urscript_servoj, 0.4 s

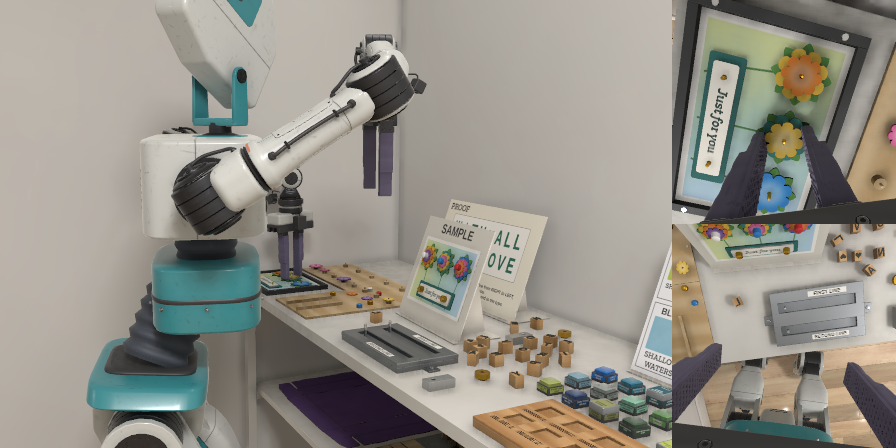R joints 122 6 -83 82 -59 103 -99, 371 31 304, 0 0 -100, 0 -100 0, 128. L joints 66 111 -81 111 94 -74 129, 255 556 19, 1 -1 -100, 78 63 0, 37. Torso joints 299. Base. Camera 59 -1370 448, 16 98 -15, 99 -16 0
servoj([2.1355, 0.1038, -1.4569, 1.4286, -1.0259, 1.7964, -1.7196]) # right
rq_move(0) # right
servoj([1.1494, 1.9450, -1.4172, 1.9393, 1.6325, -1.2845, 2.2454]) # left
rq_move(181) # left
set_torso([0.299])
set_base([0.000, 0.000, 0.0000])

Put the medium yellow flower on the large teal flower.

servoj([1.1479, 1.9446, -1.4184, 1.9393, 1.6317, -1.2816, 2.2546]) # left
rq_move(161) # left
set_base([0.000, 0.000, -0.0001])
